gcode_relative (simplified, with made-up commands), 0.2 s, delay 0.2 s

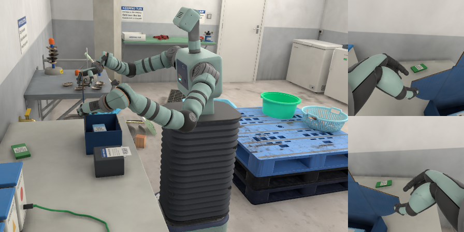R 611 -22 230, 13 75 -64, 99 -17 0, 21, tips 12 16 104, 13 63 105, 6 37 62. L 608 386 230, 14 -75 -64, -98 -18 0, 22, tips 13 -16 104, 13 -63 105, 5 -37 62. Base. Camera 622 1556 668, -28 -89 -36, -96 28 6

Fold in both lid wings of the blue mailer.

T1 G91 G1 X2.3 Y13.4 Z-11.7 A0.0 B0.0 C0.0 S13.6
T1 M100 (thumb) 0.4 2.5 0.0
T1 M100 (index) 0.0 -2.6 0.0
T2 G91 G1 X3.1 Y-12.5 Z-11.0 A0.0 B0.0 C0.0 S14.4
T2 M100 (thumb) 0.0 -2.5 0.0
T2 M100 (index) 0.0 2.6 0.0
